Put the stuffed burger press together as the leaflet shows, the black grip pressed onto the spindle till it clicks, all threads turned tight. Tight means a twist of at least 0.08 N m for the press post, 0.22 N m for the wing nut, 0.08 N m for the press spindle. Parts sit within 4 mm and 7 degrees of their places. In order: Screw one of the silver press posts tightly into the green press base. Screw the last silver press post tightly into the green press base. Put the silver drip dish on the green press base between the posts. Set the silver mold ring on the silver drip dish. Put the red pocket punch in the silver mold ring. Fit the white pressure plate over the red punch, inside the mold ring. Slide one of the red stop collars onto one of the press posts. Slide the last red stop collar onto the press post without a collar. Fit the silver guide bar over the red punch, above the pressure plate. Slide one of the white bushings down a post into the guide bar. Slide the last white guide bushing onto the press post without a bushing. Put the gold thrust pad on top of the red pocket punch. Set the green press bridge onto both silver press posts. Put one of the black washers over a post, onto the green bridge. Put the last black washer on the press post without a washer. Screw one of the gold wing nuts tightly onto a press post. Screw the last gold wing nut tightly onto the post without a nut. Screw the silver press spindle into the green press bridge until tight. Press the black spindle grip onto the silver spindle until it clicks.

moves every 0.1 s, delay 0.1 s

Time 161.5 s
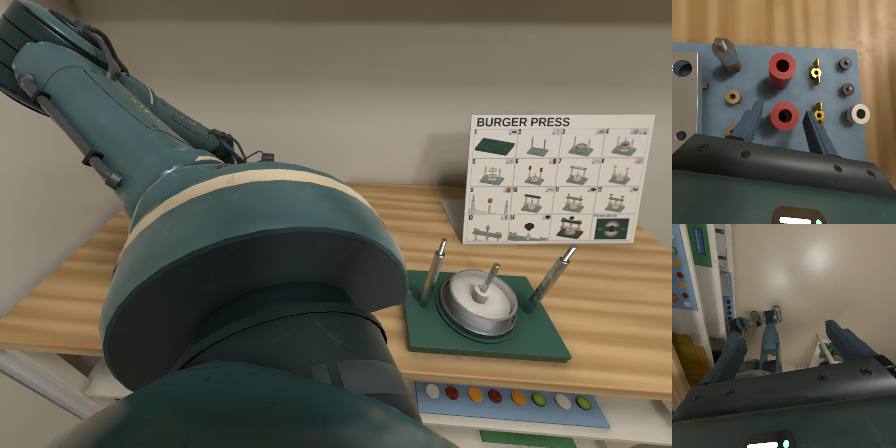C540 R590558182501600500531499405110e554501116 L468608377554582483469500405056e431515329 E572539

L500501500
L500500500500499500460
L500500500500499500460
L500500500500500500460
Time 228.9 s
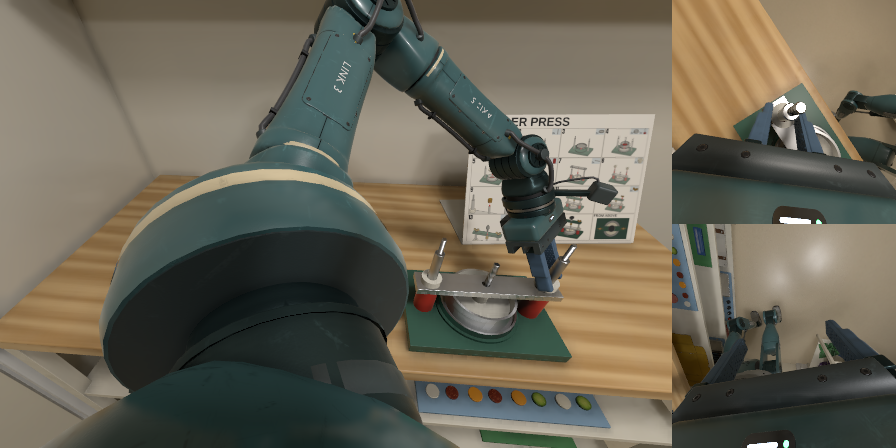C540 R590558182501600500531499405110e554501116 L591594325538582458426500433031e508508352 E572539

L500502500
L500503500
hold
hold
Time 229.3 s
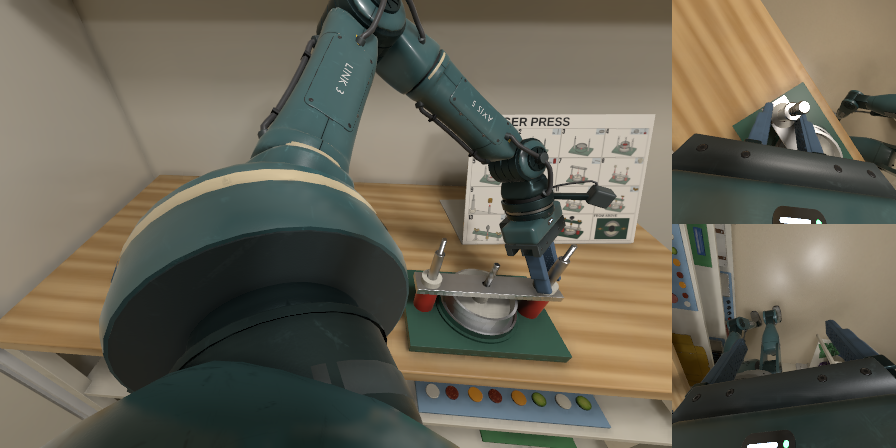C540 R590558182501600500531499405110e554501116 L591596325538583458426500433031e508508352 E572539

L499501500500500500515
hold
hold
hold
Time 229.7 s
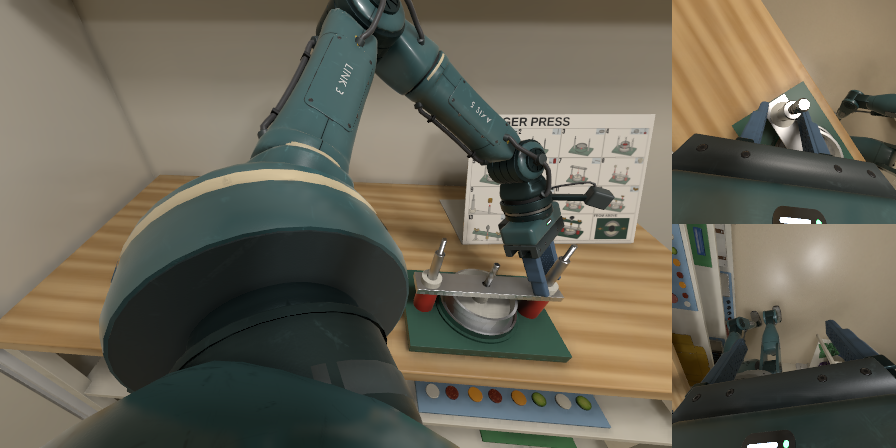C540 R590558182501600500531499405110e554501116 L591596325538583458426500433046e508508352 E572539

hold
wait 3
L500490500
L500479500
L500469500e492482493
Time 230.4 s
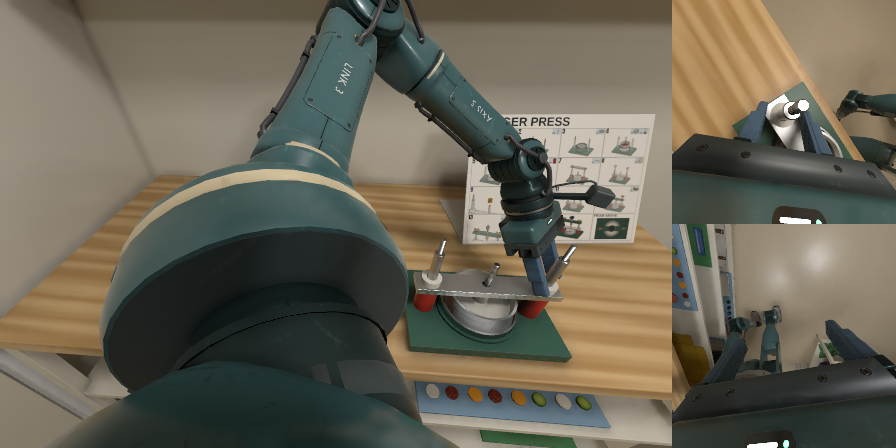C540 R590558182501600500531499405110e554501116 L591594325538583458426500433046e507508352 E572539

L501462500
L501459500
L499458500500500500496
L492458503
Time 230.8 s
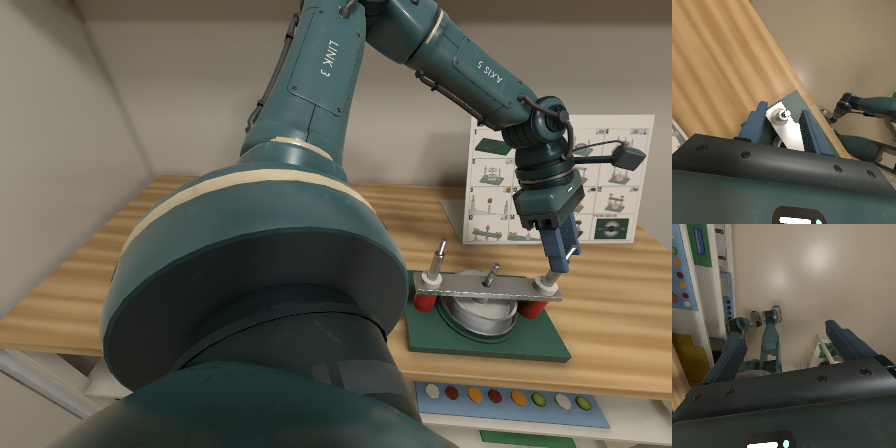C540 R590558182501600500531499405110e554501116 L591579325538583458426500433046e503500349 E572539

L483461506501499501500
L469475512502498502500
L457490516502498502500e456497498
L451502518502498502500e454502498
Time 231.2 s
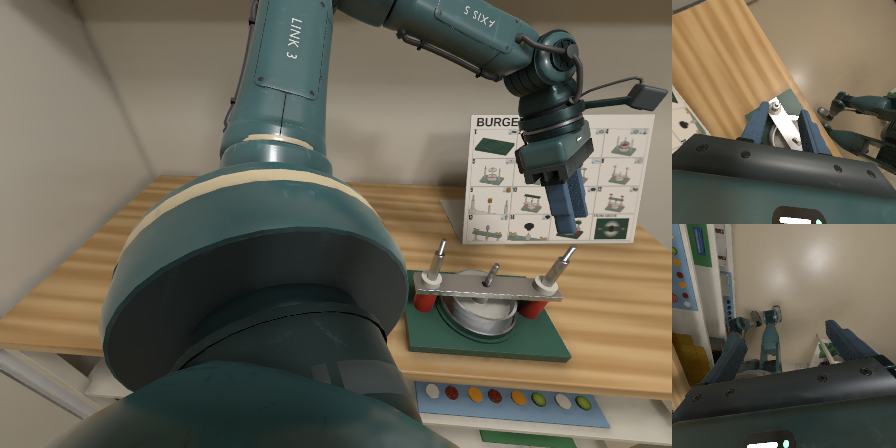C540 R590558182501600500531499405110e554501116 L583563328538584460427500432042e491494346 E572539

L450509518502497503500e455505497
L451513518502497503500e458506495
L452514518502498503500e461504491
L451515518502498503500e463501487
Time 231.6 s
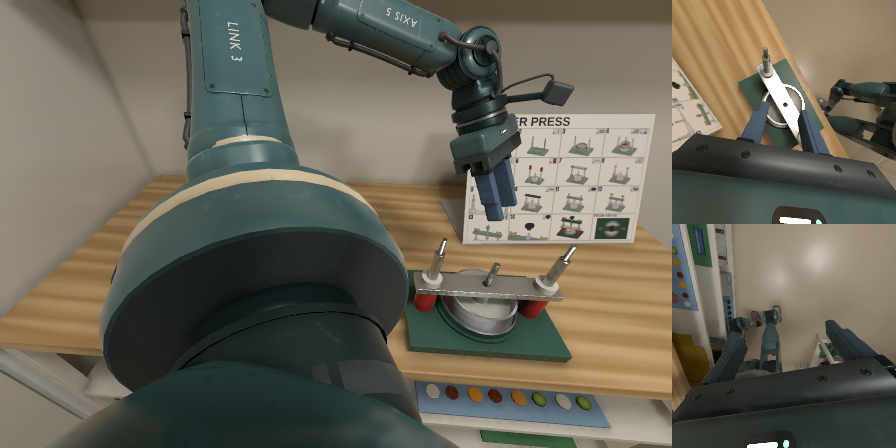C540 R590558182501600500531499405110e554501116 L562565336537586464430500428042e471496345 E572539

L450515518503498503500e466498483
L451514518503498503500e470497481
L450515518502498503500e472497480
L450515518502498503500
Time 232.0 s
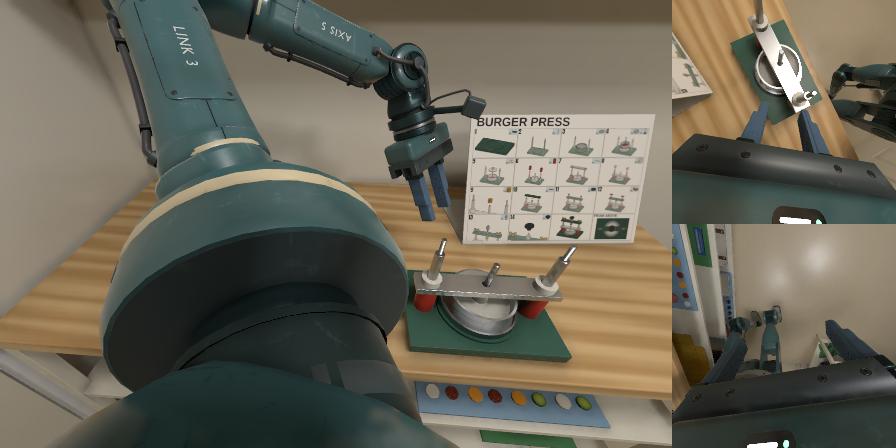C540 R590558182501600500531499405110e554501116 L540571344536588468433501426042e455496338 E572539

L451514519503497503500
L451514519503497503500
L451514518502498503500
L450514519502498504500
